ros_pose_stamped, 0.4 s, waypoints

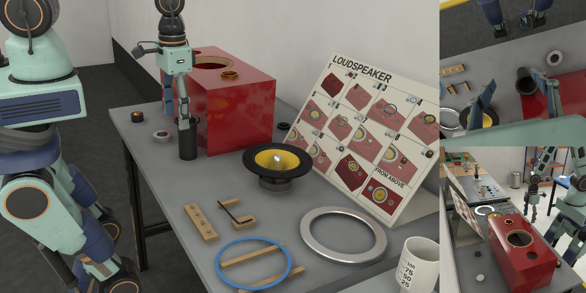R 315 -94 146, 0 0 -100, -2 100 0, 92. Base. Camera 16 -979 549, 38 80 -47, 90 -43 0
pose: {position: {x: 0.3152, y: -0.0942, z: 0.1464}, orientation: {x: -0.008, y: 1.000, z: 0.001, w: 0.001}}
gripper: {position: 0.0919}
base: {forward: 0.0000, left: 0.0000, turn_left: 0.000}

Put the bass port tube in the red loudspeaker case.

pose: {position: {x: 0.3545, y: -0.0627, z: 0.1508}, orientation: {x: 0.000, y: 1.000, z: 0.000, w: 0.000}}
base: {forward: 0.0002, left: 0.0003, turn_left: 0.000}
